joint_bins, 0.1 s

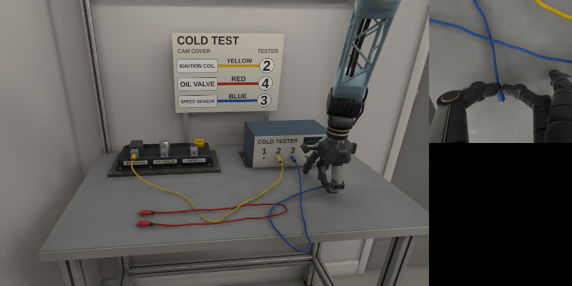R joints 19 45 -16 106 23 31 -20, 617 -336 25, 2 0 -100, 86 -52 2, 4, tips 0 -16 157, 30 104 171, 0 11 159, -30 106 171. Torso joints 567. Camera 162 384 498, 77 -50 -39, -54 -84 1

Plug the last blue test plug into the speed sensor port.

128 127 128 128 128 129 128 0 128 128 128 128 126 129 128 128 128 128 126 129 128
